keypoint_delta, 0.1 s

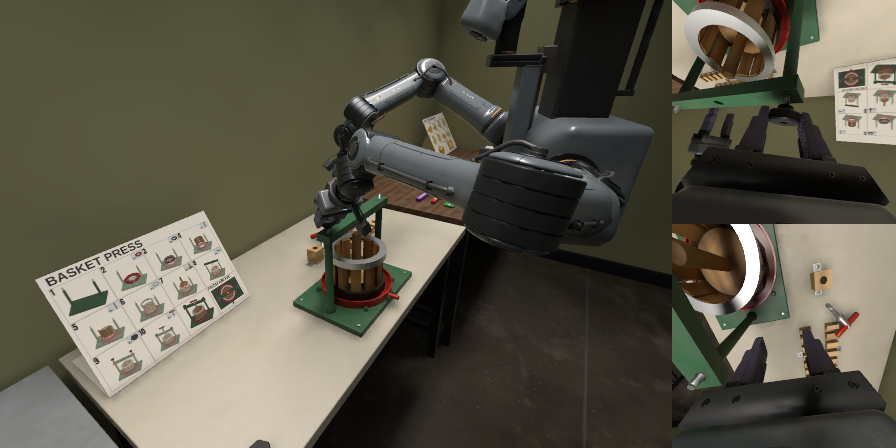R 33 412 1043, 0 100 0, -82 1 57, 51. L -29 354 758, -29 73 61, -90 0 -43, 42. Base. Camera 664, -1 44 90, 100 2 0

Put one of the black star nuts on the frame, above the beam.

R500500500500500500500500500 L500509500509500504491500496
